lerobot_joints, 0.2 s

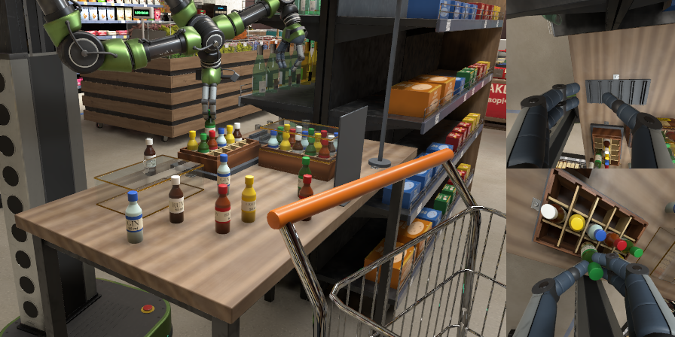R joints -50 16 87 26 -86 123, 381 187 988, 5 -14 -99, 32 -94 15, 4, tips 0 -10 144, 12 11 145, -12 13 146. L joints 48 30 85 29 -101 121, 483 617 1101, -15 5 -99, 93 -34 -16, 32, tips 0 26 145, 12 -24 147, -12 -24 147. Torso joints 788. Base. Camera 1004 -1033 1283, -35 88 -32, 93 37 3
{"right_j1.pos": -50.2, "right_j2.pos": 16.3, "right_j3.pos": 86.6, "right_j4.pos": 26.5, "right_j5.pos": -85.6, "right_j6.pos": 123.1, "right_grip.pos": 3, "right_thumb_x.pos": 0.0, "right_thumb_y.pos": -9.5, "right_thumb_z.pos": 144.1, "right_index_x.pos": 11.5, "right_index_y.pos": 10.5, "right_index_z.pos": 145.4, "right_middle_x.pos": -11.5, "right_middle_y.pos": 12.9, "right_middle_z.pos": 146.3, "left_j1.pos": 47.9, "left_j2.pos": 30.3, "left_j3.pos": 84.5, "left_j4.pos": 29.0, "left_j5.pos": -100.7, "left_j6.pos": 121.1, "left_grip.pos": 26, "left_thumb_x.pos": 0.0, "left_thumb_y.pos": 25.6, "left_thumb_z.pos": 145.4, "left_index_x.pos": 11.5, "left_index_y.pos": -23.8, "left_index_z.pos": 146.7, "left_middle_x.pos": -11.5, "left_middle_y.pos": -24.0, "left_middle_z.pos": 146.6, "t1.pos": 788.0, "forward.pos": 0.0, "left.pos": 0.0, "turn_left.pos": 0.0}

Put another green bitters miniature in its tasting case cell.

{"right_j1.pos": -50.1, "right_j2.pos": 15.9, "right_j3.pos": 82.0, "right_j4.pos": 26.8, "right_j5.pos": -81.1, "right_j6.pos": 120.8, "right_grip.pos": 0, "right_thumb_x.pos": 0.0, "right_thumb_y.pos": 5.3, "right_thumb_z.pos": 137.0, "right_index_x.pos": 11.5, "right_index_y.pos": -1.2, "right_index_z.pos": 140.5, "right_middle_x.pos": -11.5, "right_middle_y.pos": -3.0, "right_middle_z.pos": 139.4, "left_j1.pos": 47.9, "left_j2.pos": 30.3, "left_j3.pos": 84.5, "left_j4.pos": 29.0, "left_j5.pos": -100.7, "left_j6.pos": 121.1, "left_grip.pos": 26, "left_thumb_x.pos": 0.0, "left_thumb_y.pos": 25.9, "left_thumb_z.pos": 144.9, "left_index_x.pos": 11.5, "left_index_y.pos": -24.5, "left_index_z.pos": 146.6, "left_middle_x.pos": -11.5, "left_middle_y.pos": -23.6, "left_middle_z.pos": 146.5, "t1.pos": 788.1, "forward.pos": 0.0, "left.pos": 0.1, "turn_left.pos": 0.0}
